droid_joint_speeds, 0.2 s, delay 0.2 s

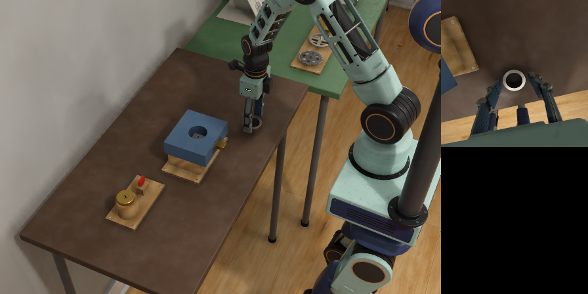R joints 9 38 -12 116 16 27 -36, 441 -145 35, 0 0 -100, 6 -100 0, 71. Torso joints 435. Base. Camera -105 1085 1299, 33 -61 -72, -88 -47 0

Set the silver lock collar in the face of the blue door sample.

[0.00, 0.01, 0.00, -0.01, 0.00, 0.00, 0.00, 0.48, 0.000, 0.000, 0.000, 0.00]
